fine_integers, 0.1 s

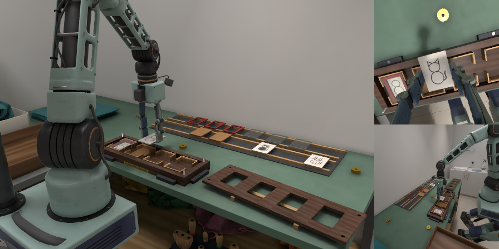R 428 161 84, 1 0 -100, 0 -100 0, 55. Base. Camera -336 -601 512, 73 58 -35, 61 -79 -3
42755,16066,8442,31406,17,92,5504,0,0,0

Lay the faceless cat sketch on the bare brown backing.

39928,18583,7343,31419,32,-28,4743,1,0,0
